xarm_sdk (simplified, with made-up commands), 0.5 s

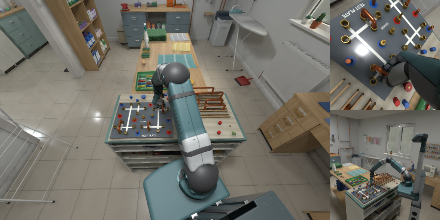R 594 -60 68, -19 -57 -80, 25 76 -60, 2, tips 15 38 123, 23 55 124, 6 55 124. Base. Head -21 51. Camera 11 146 792, 58 -22 -78, -35 -94 0
arm.set_servo_cartesian([593.5, -59.6, 68.4, -142.9, -0.3, 161.8])
arm.set_gripper_position(15)
arm.move_thumb(14.9, 38.2, 123.1)
arm.move_index(23.2, 55.1, 124.1)
arm.move_middle(5.8, 54.7, 123.7)
base.move(0.0, 0.0, 0.0)
head.move(-20.6, 51.4)

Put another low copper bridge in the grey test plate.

arm.set_servo_cartesian([593.8, -60.0, 63.9, -142.9, -0.3, 161.8])
arm.set_gripper_position(91)
arm.move_thumb(14.9, 33.9, 124.3)
arm.move_index(23.5, 59.5, 125.2)
arm.move_middle(6.6, 59.6, 125.1)
